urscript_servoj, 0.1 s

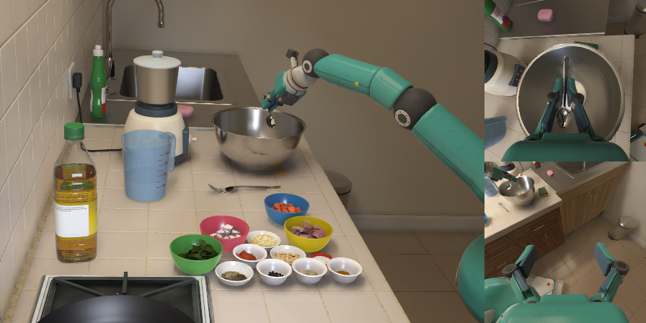R joints 45 -40 124 43 59 103, 317 -331 308, 83 19 -52, 21 -98 -3, 96. L joints -10 56 38 -11 43 144, 798 113 174, 71 -23 -67, -54 -78 -31, 6. Torso joints 508. Camera -176 1521 696, 55 -74 -38, -78 -62 8
servoj([0.7815, -0.7021, 2.1586, 0.7553, 1.0237, 1.7965]) # right
rq_move(0) # right
servoj([-0.1713, 0.9690, 0.6547, -0.1998, 0.7544, 2.5181]) # left
rq_move(239) # left
set_torso([0.508])

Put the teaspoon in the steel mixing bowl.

servoj([-0.1543, 1.0170, 0.6689, -0.1964, 0.6896, 2.5117]) # left
rq_move(254) # left
